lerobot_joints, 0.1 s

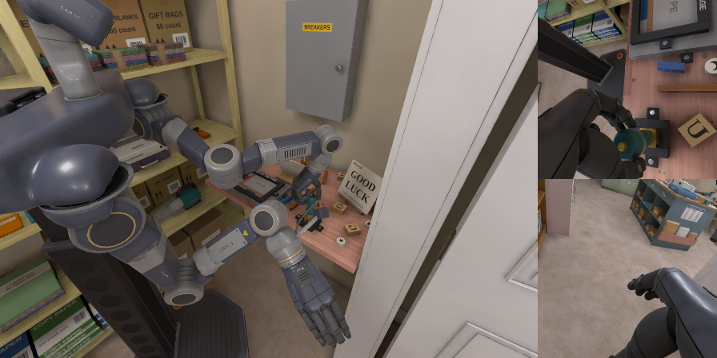R joints -29 17 29 113 -49 -95 66, 462 -320 133, 33 -9 -94, 14 -98 14, 96, tips 15 -12 123, 21 106 124, 4 106 125, -13 107 122, -28 104 102. L joints -43 78 76 49 -78 -108 158, 551 56 117, 33 -11 -94, 90 -28 35, 37, tips 15 -20 124, 24 -71 126, 6 -72 125, -10 -40 66, -21 -39 59. Torso joints 598. Base. Camera 304 -566 672, 14 80 -58, 98 -19 -4
{"right_j1.pos": -28.8, "right_j2.pos": 17.5, "right_j3.pos": 29.0, "right_j4.pos": 113.5, "right_j5.pos": -49.4, "right_j6.pos": -95.2, "right_j7.pos": 65.7, "right_grip.pos": 100, "right_thumb_x.pos": 14.9, "right_thumb_y.pos": -12.0, "right_thumb_z.pos": 123.1, "right_index_x.pos": 21.1, "right_index_y.pos": 105.7, "right_index_z.pos": 124.2, "right_middle_x.pos": 3.9, "right_middle_y.pos": 106.3, "right_middle_z.pos": 125.3, "right_ring_x.pos": -12.5, "right_ring_y.pos": 106.7, "right_ring_z.pos": 121.6, "right_little_x.pos": -28.2, "right_little_y.pos": 104.4, "right_little_z.pos": 102.2, "left_j1.pos": -43.3, "left_j2.pos": 78.1, "left_j3.pos": 75.5, "left_j4.pos": 48.9, "left_j5.pos": -77.5, "left_j6.pos": -108.4, "left_j7.pos": 158.0, "left_grip.pos": 38, "left_thumb_x.pos": 15.4, "left_thumb_y.pos": -19.8, "left_thumb_z.pos": 124.4, "left_index_x.pos": 23.9, "left_index_y.pos": -70.8, "left_index_z.pos": 125.8, "left_middle_x.pos": 6.2, "left_middle_y.pos": -71.9, "left_middle_z.pos": 125.1, "left_ring_x.pos": -9.7, "left_ring_y.pos": -40.0, "left_ring_z.pos": 66.0, "left_little_x.pos": -21.1, "left_little_y.pos": -38.7, "left_little_z.pos": 59.1, "t1.pos": 597.6, "forward.pos": 0.0, "left.pos": 0.0, "turn_left.pos": 0.0}

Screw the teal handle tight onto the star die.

{"right_j1.pos": -28.8, "right_j2.pos": 17.5, "right_j3.pos": 29.0, "right_j4.pos": 113.4, "right_j5.pos": -49.4, "right_j6.pos": -95.2, "right_j7.pos": 65.7, "right_grip.pos": 100, "right_thumb_x.pos": 14.9, "right_thumb_y.pos": -12.0, "right_thumb_z.pos": 123.1, "right_index_x.pos": 21.1, "right_index_y.pos": 105.6, "right_index_z.pos": 124.3, "right_middle_x.pos": 3.9, "right_middle_y.pos": 106.3, "right_middle_z.pos": 125.3, "right_ring_x.pos": -12.6, "right_ring_y.pos": 106.7, "right_ring_z.pos": 121.6, "right_little_x.pos": -28.2, "right_little_y.pos": 104.3, "right_little_z.pos": 102.2, "left_j1.pos": -43.3, "left_j2.pos": 78.1, "left_j3.pos": 75.5, "left_j4.pos": 48.8, "left_j5.pos": -77.5, "left_j6.pos": -108.3, "left_j7.pos": 158.1, "left_grip.pos": 27, "left_thumb_x.pos": 15.3, "left_thumb_y.pos": -29.9, "left_thumb_z.pos": 122.5, "left_index_x.pos": 23.0, "left_index_y.pos": -63.9, "left_index_z.pos": 123.9, "left_middle_x.pos": 6.2, "left_middle_y.pos": -67.4, "left_middle_z.pos": 124.2, "left_ring_x.pos": -9.7, "left_ring_y.pos": -40.0, "left_ring_z.pos": 65.0, "left_little_x.pos": -21.0, "left_little_y.pos": -39.0, "left_little_z.pos": 58.4, "t1.pos": 597.6, "forward.pos": -0.1, "left.pos": 0.0, "turn_left.pos": 0.0}
